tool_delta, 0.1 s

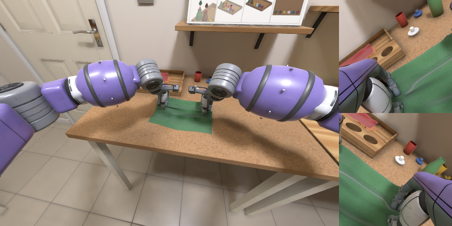R 150 346 399, 0 100 0, 18 0 98, 14, tips 16 35 123, 21 62 125, 4 67 125, -12 65 122. L -25 347 434, 0 100 0, -19 0 -98, 12, tips 16 -37 122, 21 -63 124, 4 -65 124, -12 -62 122. Base. Head 8 42. Camera 360, 0 67 74, 100 0 0

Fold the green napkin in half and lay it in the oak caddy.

R500500501500500501502t500497501i500501501m500499500r500499500 L500500501500500500493t500495499i500504499m500502500r500500500 B500500500
